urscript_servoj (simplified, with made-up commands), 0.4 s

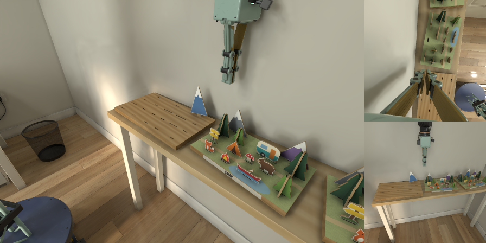R joints -24 58 81 0 41 58, 868 380 981, 0 0 -100, -55 -83 0, 4. Torso joints 307. Camera 845 -232 1184, -18 82 -54, 98 21 0
servoj([-0.4254, 1.0102, 1.4082, 0.0006, 0.7203, 1.0102])
rq_move(249)
set_torso([0.307])

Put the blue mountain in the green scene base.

servoj([-0.5525, 0.9546, 1.5986, -0.1743, 0.5491, 1.2623])
rq_move(201)
